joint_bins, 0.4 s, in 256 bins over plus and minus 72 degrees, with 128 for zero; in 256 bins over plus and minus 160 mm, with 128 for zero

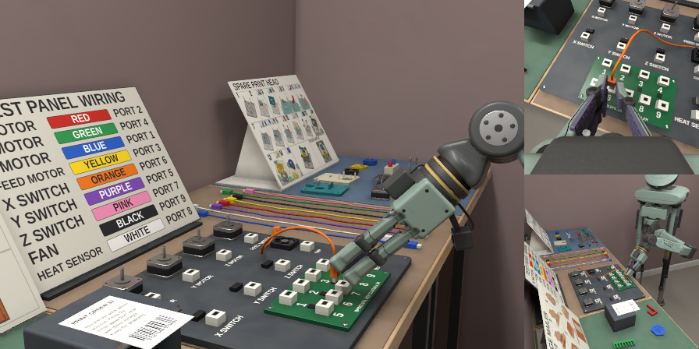R joints -70 80 71 118 -72 -70 -25, 798 37 924, 65 -26 -71, -37 -93 1, 13. Torso joints 600. Base. Camera 1078 705 1199, -23 -95 -22, -97 23 0

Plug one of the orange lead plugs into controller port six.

128 127 129 128 130 129 128 13 128 128 128 128
